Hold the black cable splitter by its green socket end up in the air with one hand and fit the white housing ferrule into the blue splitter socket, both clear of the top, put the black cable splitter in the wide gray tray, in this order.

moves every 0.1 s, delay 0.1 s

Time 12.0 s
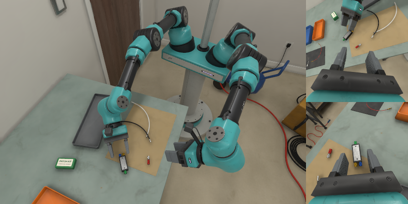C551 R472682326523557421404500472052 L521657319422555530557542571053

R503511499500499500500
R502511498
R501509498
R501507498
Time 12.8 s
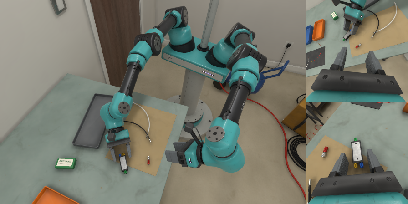C551 R473688325524557422404500471052 L521657319422555530557542571053

R500500499500500500460
R500500500500500500460
R500500500500500500460
R500500500500500500467
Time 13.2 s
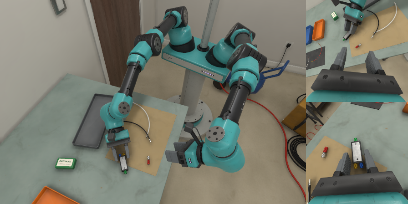C551 R473688325524557422404500471033 L521657319422555530557542571053

hold
R500499500
R500493500
R501485501
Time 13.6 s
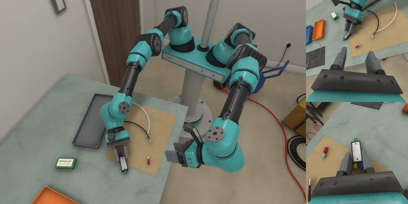C551 R473688325524557422404500471027 L521657319422555530557542571053

R505473503499497502500
R510464505499493505500
R515465507498489507500
R520473509497486508500
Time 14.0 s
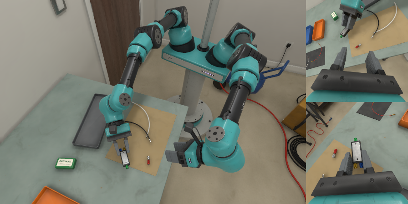C551 R476676326526558423407495465027 L521657319422555530557542571053

R521478511496485508500
R521482511495485508500
R521483510494485508500 L497500501
R521484510494486508500 L494500504
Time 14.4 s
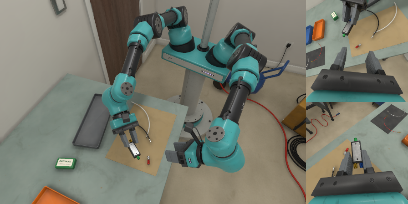C551 R487665331537556426420479444027 L521657319422555530557542571053

R520486511494486508500 L490500508
R520485510493486508500 L486499511
R518487509493487507500 L483500513
R516489508494489506500 L482500514
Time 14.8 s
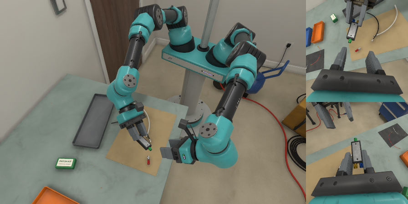C551 R495659335545553429436464432027 L515657324422555530557542571053

R511493505496493504500 L484500513
R507494503497496502500 L487499510
R503498502499498501500 L492500506
L495500505
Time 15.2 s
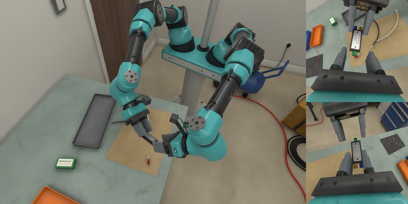C551 R499657337548552430443458430027 L510657328422555530557542571053

hold
L499500501
hold
hold
L497499501
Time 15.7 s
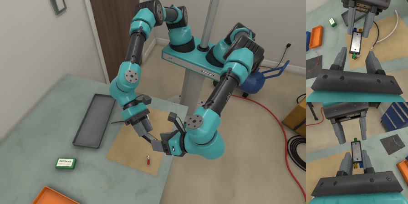C551 R499657337548552430443458429027 L509657329422555530557542571053

L494497503500501500488
L492496505
L491496505501501501500
L492497504
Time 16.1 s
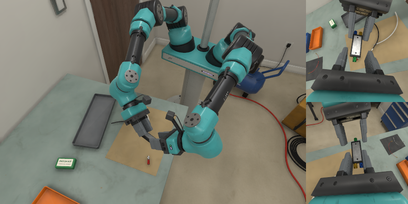C551 R499657337548552430443458429027 L506656331422555531557542570041

L495499503
hold
hold
L500500500500500500460
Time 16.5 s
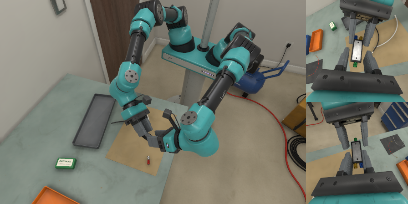C551 R499657337548552430443458429027 L504655332422554532557542570041

hold
hold
hold
hold
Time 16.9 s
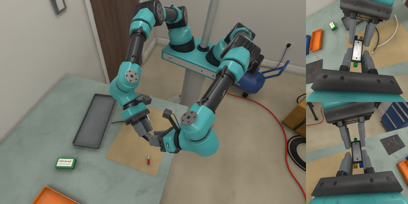C551 R499657337549552430443458429027 L504655332422554532557542570027

hold
R500500500499500500520
hold
hold
hold
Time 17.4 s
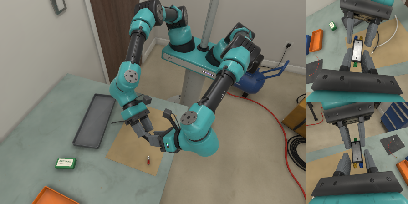C551 R499657337549552430443457430042 L504655332422554532557542570027

hold
hold
R497500502
R492500506
R485500513501501499500
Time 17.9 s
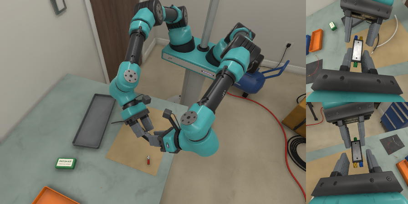C551 R498657338549552429443457430047 L504655332422554532557542570027

R480502520502504498500
R482505522503508495500
R492507518505512493500
R501509514506514492500
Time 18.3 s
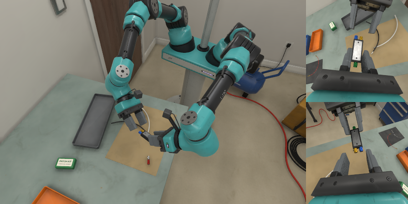C551 R491659347544552427433465435047 L504655332422554532557542570027

R505510512505515492500 L500499500
R505510511505516493500
R506510510506516493500
R506509510505516493470
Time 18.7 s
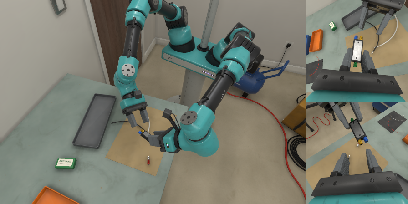C551 R493662351534553422418476448047 L504655332422554532557542570027

R507510511505516494500
R507510511504517494500
R506510511504517494500
R506512511504517495500
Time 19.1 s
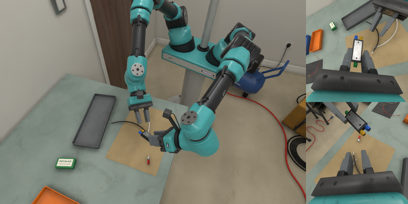C551 R496667355519556419405488470020 L504655332422554532557542570027

R507512511504517495500
R507514511504517495500
R506515510503517496500
R506518509503516497500
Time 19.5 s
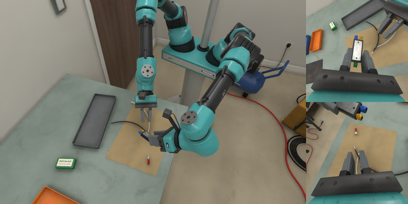C551 R499673360500560420400497498017 L504655332422554532557542570027

R505521507502515497500
R503521504501511498500
R503516500500505499500
R501511499500502500500
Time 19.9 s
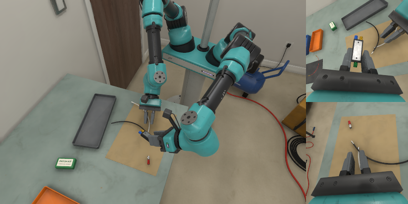C551 R500680362490562422401500513017 L504655332422554532557542570027

hold
hold
hold
R500503499
R499506498500501500500
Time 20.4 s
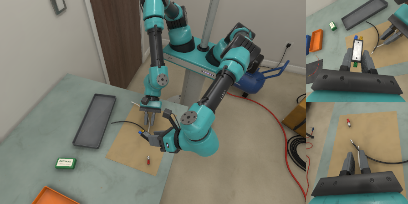C551 R500682362489561422401500514017 L504655332422554532557542570027

R499509498
R500509497500501500500
R500510496
R499509496500501500511
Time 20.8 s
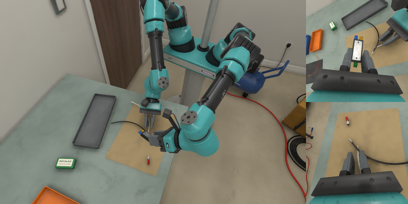C551 R500685361488562422401500515017 L504655332422554532557542570027

R499507494500503500500
R499504492500504500500
R498502490500503500500
R497501490500503500500
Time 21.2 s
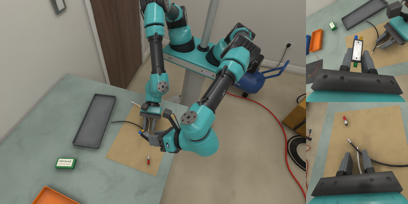C551 R500688358485561423402500519028 L504655332422554532557542570027

R500501498500500500500
R500500499
hold
hold
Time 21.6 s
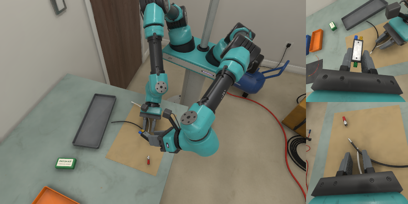C551 R500688358485562423402500519028 L504655332422554532557542570027

hold
R500500500500500500488
hold
R500500501
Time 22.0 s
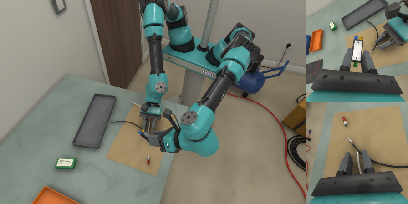C551 R500688358485562423402500519019 L504655332422554532557542570027

hold
R500500500
hold
hold
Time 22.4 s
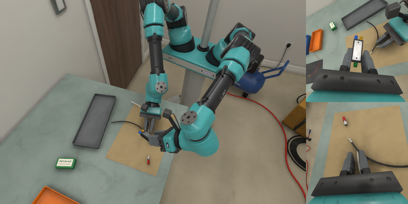C551 R500688358485562423402500519016 L504655332422554532557542570027

hold
hold
hold
R500500500500500500484
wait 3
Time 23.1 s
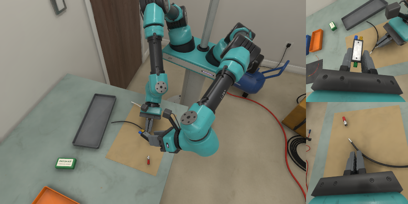C551 R500688358485562423402500519004 L504655332422554532557542570027

hold
R502499500
R504499501
R506499502500499500500
R508499503500498500500
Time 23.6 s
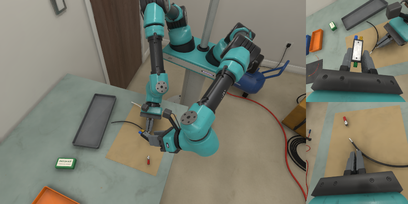C551 R501688358485562423402500519004 L504655332422554532557542570027

R510499503
R510500503500498500500
R507500502
R504500501
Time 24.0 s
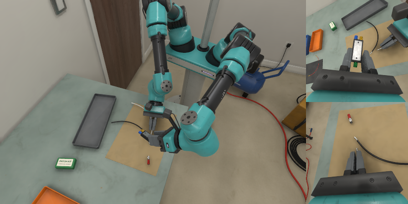C551 R504688359487562423401500516004 L504655332422554532557542570027

R502500501
hold
hold
hold
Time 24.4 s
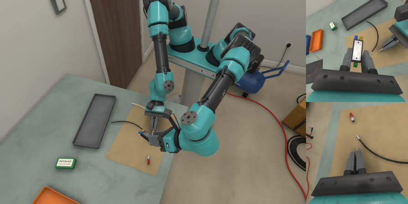C551 R506688360488562422401500516004 L504655332422554532557542570027

R500495500
R500489500500500501500
R500479500
R499472501
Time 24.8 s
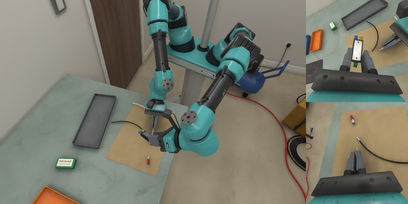C551 R506685360487562422401499516004 L504655332422554532557542570027

R495466503499495500500
R491466504498490501500
R491476504498491501500
R494489502499494500500
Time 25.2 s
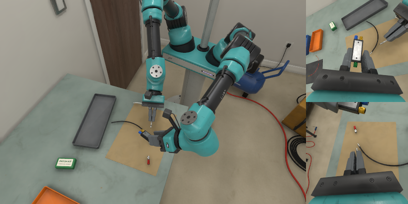C551 R503671361493560420400498508004 L504655332422554532557542570027

R496497502500496500500
R497498504500496500500
R498498504500495500500
R496494501499495501500
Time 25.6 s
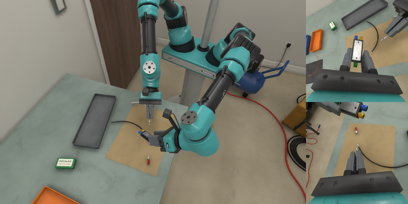C551 R502669363499559420400498500004 L504655332422554532557542570027

R495493500498496501500
R495494501498497501500
R495494502498496501500
R491491504496490502500 L499500503
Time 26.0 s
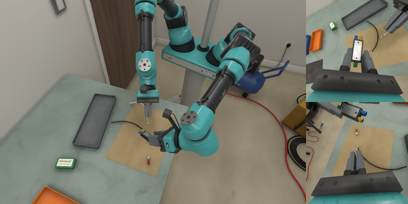C551 R500666363502558419400496495004 L504655332422554532557542570027

R485488507495485503500 L498499507501501499500
R483487509496483503500 L496498512502501498500
R483488510497482504500 L495497517503501498500
R483490510498482505500 L493497523504502497500
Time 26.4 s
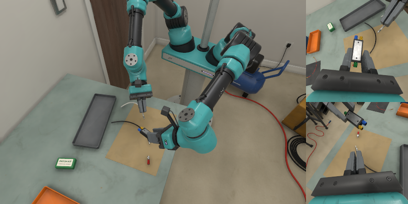C551 R494661366518553417404491474003 L503655336423555533559540570027

R482490510498482506500 L493496526504502497500
R483490509499482506500 L492496528504502497500
R483491510499483506500 L493495527504502497500
R483491510500483506500 L493497526504503497500
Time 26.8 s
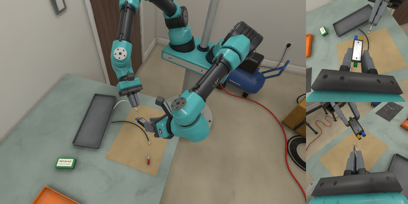C551 R486657370535554423416482449003 L500653347427556539562533571027

R482491510500484507500 L493496523503502497500
R485493509501485507500 L494497519502502497500
R487494508502487506500 L495497516
R490496505502491504500 L497499511501501499500
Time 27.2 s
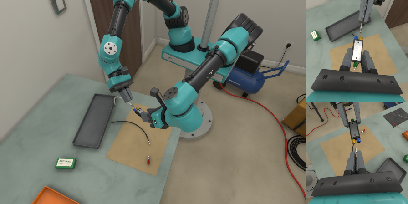C551 R479653375546558434432475431003 L497652356430557543566528570027

R494497503501495503500 L498499506
R498499501 L499500502
hold
hold
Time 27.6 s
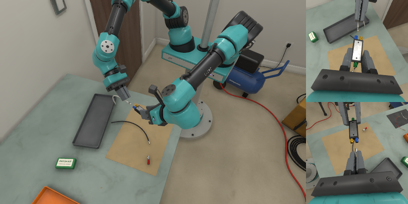C551 R477652376549561438438474426003 L496652359431557544566527570027

hold
hold
hold
hold
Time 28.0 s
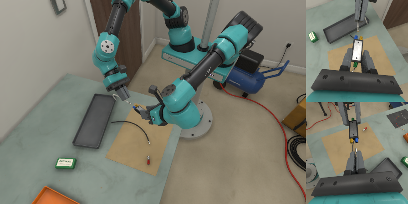C551 R477652376549561438438474426003 L496652359431557544566527570027

hold
R502500498500501501500
R503499497500503501500
R505499496500505501500
R505500496500506501500
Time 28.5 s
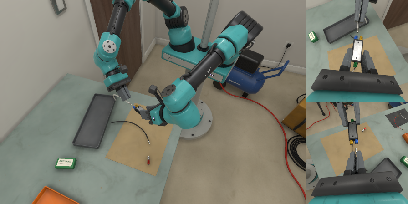C551 R478652375546562436436474428003 L496652359431557544566527570027

R504500497500505501500
R503499498499504500500
hold
R500500500500500500500
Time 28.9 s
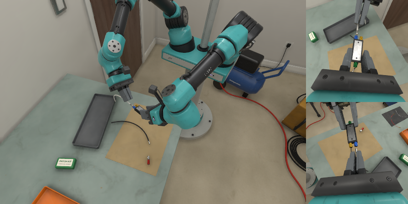C551 R480652374541561433431473433003 L496652359431557544566527570027

hold
hold
hold
R500500499
R501500498500501500500
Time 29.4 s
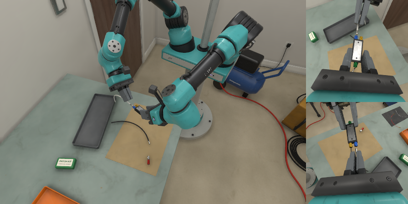C551 R479652374541561433431473433003 L496652359431557544566527570027

R502500498
R502499498
R501500498
R502500498
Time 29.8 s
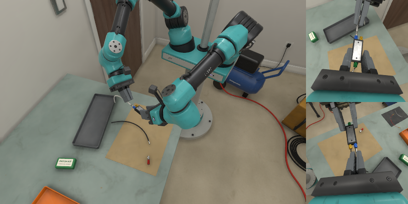C551 R480652373541561432431473433003 L496652359431557544566527570027

R502500498
R503500498
R503500497
R504500496
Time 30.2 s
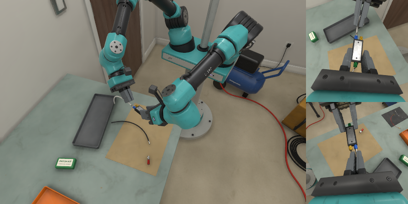C551 R481652372541562433431473433003 L497652359431557544566527570027

R504500496
R504500496
R504500496 L499500502
R505500496
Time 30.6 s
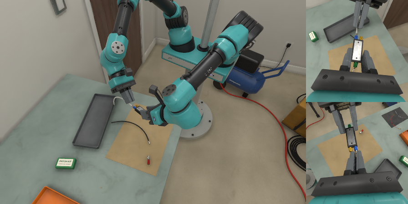C551 R482652371541562433431473433003 L497652358431558543566527570027

R505500497
R505501497 L498500502501501500500
R503501497
hold
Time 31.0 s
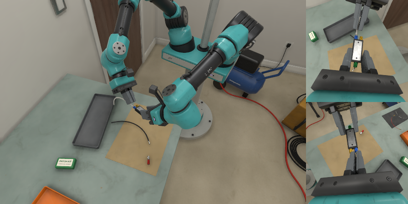C551 R483652370540562433431473433003 L497652358431558544566526570027

hold
R501500500
R499500501
R498500501
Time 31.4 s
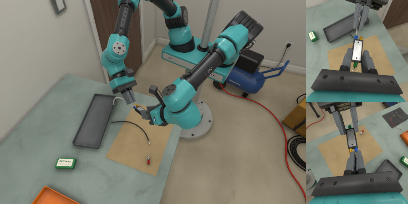C551 R483652371541562433431473433003 L497651359431558544566526570027

hold
R500500500
R500500500
hold
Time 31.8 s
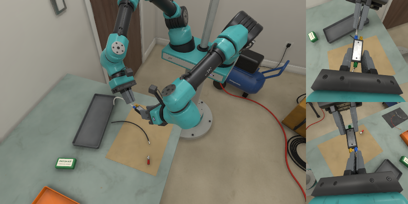C551 R482652371541562433431473433003 L497652359431558544567526570027

hold
R500500500
R499500501
hold
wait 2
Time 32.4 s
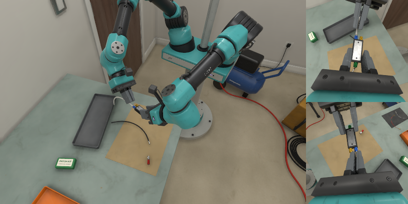C551 R482652371541561433431473433003 L496652359431557544567526570027

hold
hold
R499500500
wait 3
L502500498
L504500497
L506500494
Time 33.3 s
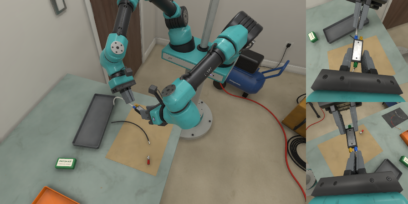C551 R482652371541561433431473433003 L497652358431557544567526570027

R499500501 L508500493499500501500
L509501493495500505500
L508501495491500509500
L506501497488500511500
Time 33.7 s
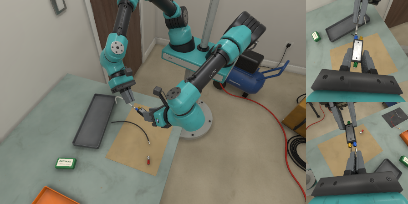C551 R482652371541561433431473433003 L500652356428556542565533568027

L504501499487499512500
L503502500487499512500
L502502500488500512500
L501501501488500512500
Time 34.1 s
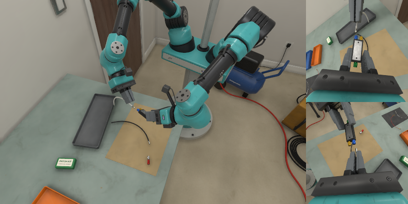C551 R482652371541561433431473433003 L501653356418549531557557560027

L501502501487500512500
L501502501487500512500
L501502501487500512500
L501502501488500512500
